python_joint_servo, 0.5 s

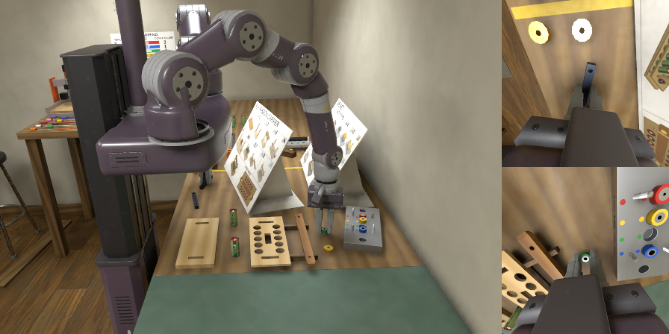R joints -33 63 40 59 0 17 -43, 401 31 886, 1 0 -100, 96 -26 0, 18. L joints 98 58 46 94 1 -19 -24, 28 413 877, 0 0 -100, 96 -27 0, 13. Torso joints 934. Base. Camera 193 -939 1488, 0 92 -39, 100 -2 -3
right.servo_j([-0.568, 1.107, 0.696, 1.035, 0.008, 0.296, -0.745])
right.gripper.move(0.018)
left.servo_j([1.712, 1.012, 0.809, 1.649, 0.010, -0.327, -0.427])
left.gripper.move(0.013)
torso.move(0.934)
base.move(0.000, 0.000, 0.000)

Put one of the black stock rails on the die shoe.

right.servo_j([-0.567, 1.032, 0.711, 1.088, 0.008, 0.302, -0.746])
right.gripper.move(0.009)
left.servo_j([1.714, 1.004, 0.808, 1.656, 0.013, -0.326, -0.432])
left.gripper.move(0.006)
